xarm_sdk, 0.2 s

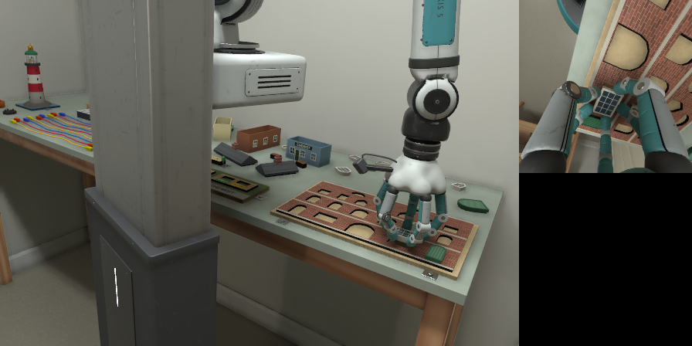R 288 -282 889, 0 0 -100, 97 -26 0, 39, tips 0 -25 146, 32 -10 146, 16 21 147, -18 26 147, -27 -9 146. Base. Camera -372 -625 1244, 61 71 -35, 77 -63 6
arm.set_servo_cartesian([287.5, -281.7, 889.2, -179.8, 0.3, 75.0])
arm.set_gripper_position(208)
arm.move_thumb(0.0, -24.8, 146.3)
arm.move_index(31.8, -10.0, 146.1)
arm.move_middle(15.5, 20.6, 146.5)
arm.move_ring(-18.1, 25.6, 146.9)
arm.move_little(-27.2, -8.9, 146.4)
base.move(0.0, 0.0, 0.0)

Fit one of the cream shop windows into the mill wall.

arm.set_servo_cartesian([286.9, -281.4, 883.6, -179.8, 0.2, 75.0])
arm.set_gripper_position(126)
arm.move_thumb(0.0, -22.8, 145.3)
arm.move_index(28.2, -8.3, 145.1)
arm.move_middle(13.5, 16.6, 145.5)
arm.move_ring(-16.1, 22.6, 145.9)
arm.move_little(-25.7, -7.3, 145.9)
